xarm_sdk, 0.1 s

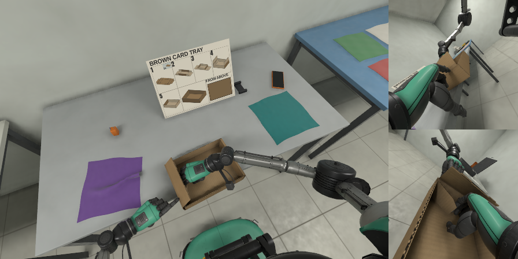R 407 87 821, 3 28 -96, 6 96 28, 27, tips 15 27 122, 21 70 125, 4 69 125, -12 70 122, -27 72 109. L 342 207 830, 24 -56 -79, -14 79 -60, 76, tips 15 12 123, 15 -113 120, 6 -44 74, -10 -40 66, -21 -39 59. Base. Camera 201 111 1601, 49 -15 -86, -34 -94 -4
right.set_servo_cartesian([407.0, 87.1, 820.5, 163.7, 0.7, 176.5])
right.set_gripper_position(241)
right.move_thumb(15.4, 27.3, 121.6)
right.move_index(20.9, 69.9, 125.1)
right.move_middle(4.3, 69.1, 125.0)
right.move_ring(-12.4, 69.9, 121.5)
right.move_little(-27.4, 72.1, 109.0)
left.set_servo_cartesian([341.6, 206.5, 830.0, -142.8, 6.2, -164.9])
left.set_gripper_position(669)
left.move_thumb(15.0, 12.0, 122.8)
left.move_index(15.2, -113.5, 120.4)
left.move_middle(6.3, -43.7, 74.3)
left.move_ring(-9.8, -40.2, 66.0)
left.move_little(-21.3, -38.9, 59.3)
base.move(0.0, 0.0, 0.0)

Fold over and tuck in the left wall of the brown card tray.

right.set_servo_cartesian([408.8, 85.3, 800.4, 163.6, 0.6, 176.8])
right.set_gripper_position(423)
right.move_thumb(6.6, 6.7, 125.5)
right.move_index(20.9, 70.3, 125.8)
right.move_middle(4.3, 69.8, 125.4)
right.move_ring(-12.4, 69.8, 121.5)
right.move_little(-27.4, 71.9, 109.0)
left.set_servo_cartesian([343.9, 207.6, 820.8, -144.9, 5.8, -165.0])
left.set_gripper_position(540)
left.move_thumb(15.1, 12.2, 122.8)
left.move_index(16.5, -90.9, 127.4)
left.move_middle(6.3, -43.7, 74.2)
left.move_ring(-9.9, -40.3, 66.0)
left.move_little(-20.9, -38.9, 58.6)
base.move(-0.1, 0.0, 0.0)
